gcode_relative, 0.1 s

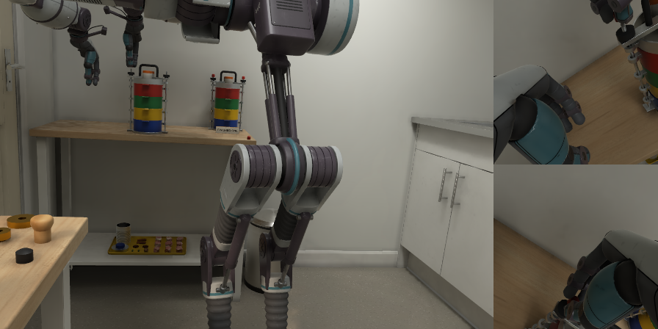R 712 363 1070, 0 0 -100, 99 -16 0, 4, tips 21 44 153, 33 68 154, 9 69 154. L 652 520 986, 0 0 -100, -99 16 0, 31, tips 22 -32 153, 34 -84 155, 9 -84 155. Base. Camera -1094 407 1023, 93 -30 -20, -29 -95 7

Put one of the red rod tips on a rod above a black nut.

T1 G91 G1 X-0.2 Y0.6 Z-0.9 A0.0 B0.0 C0.0 S0.0
T2 G91 G1 X0.0 Y0.0 Z0.0 A0.0 B0.0 C0.0 S32.1
